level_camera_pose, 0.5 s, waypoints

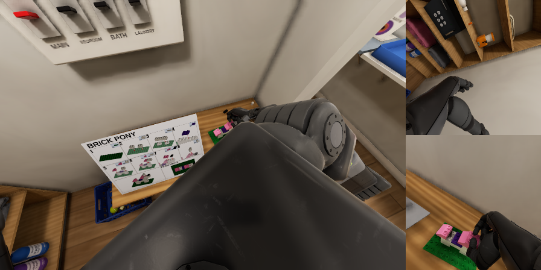R 149 612 392, -29 95 -11, -45 -3 89, 0, tips 18 36 103, 19 59 105, 6 44 67, -9 40 59, -21 39 53. L -634 309 80, -52 -14 84, 81 -40 44, 96, tips 15 12 123, 21 -106 124, 4 -106 125, -13 -107 122, -28 -104 102. Base. Head -44 62. Camera 1437, 0 88 47, 100 0 0
R537653348471595489455497589000t500500500i500500500m500500500r500500500l500500500 L341577270448486584581460544096t500500500i500500500m500500500r500500500l500500500 B500500500 E500500

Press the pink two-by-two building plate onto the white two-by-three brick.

R537651348472595488455498589008t499494504i499505503m500499506r500500505l499500505 L342577270448487584581460544096 E501500
